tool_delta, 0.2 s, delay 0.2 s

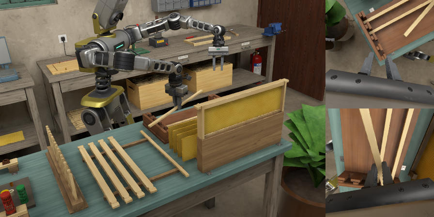R 35 673 1462, 4 100 5, 77 0 -64, 13. L 279 561 1701, -5 96 -29, -98 0 20, 30. Base. Camera 801, -3 42 91, 100 6 0

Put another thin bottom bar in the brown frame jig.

R586491514497503534487 L500500500
